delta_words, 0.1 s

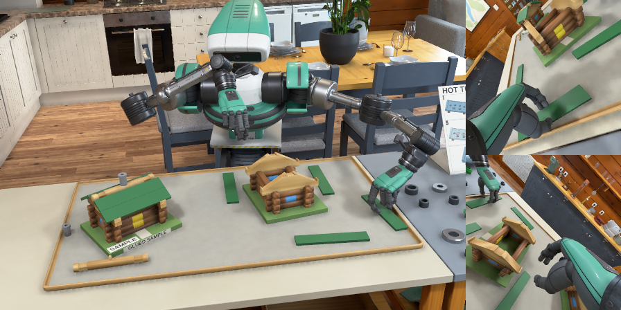R -5 592 1417, 1 100 -4, 31 -4 -95, 29, tips 15 25 124, 23 68 125, 6 69 125, -10 40 66, -21 39 59. L 411 781 1273, 1 100 -1, 96 0 26, 24, tips 16 -29 123, 23 -66 124, 7 -68 125, -10 -41 60, -21 -40 54. Base. Camera 1627, -2 42 91, 100 4 0

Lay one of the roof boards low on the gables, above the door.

R right 0 open 1t500500500i500499500m500500500r500500499l500500500 L up 5 close 16t500493499i500503500m500504499r500499497l500499498 B500500500
